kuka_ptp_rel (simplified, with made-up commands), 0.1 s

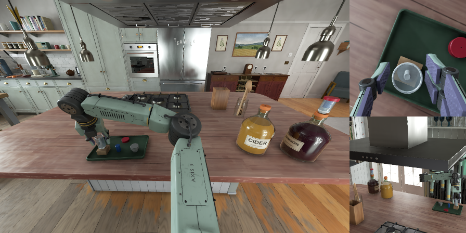R joints -14 108 -77 91 89 -92 -118, 524 524 78, 26 27 -93, 71 -70 0, 52. Torso joints 604. Base. Head 21 28. Camera 241 33 441, 82 32 -47, 36 -93 0

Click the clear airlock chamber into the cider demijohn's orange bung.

PTP_REL {A1 0.07, A2 -0.17, A3 -0.06, A4 0.18, A5 -0.12, A6 0.11, A7 0.05}
GRIP(12.3)
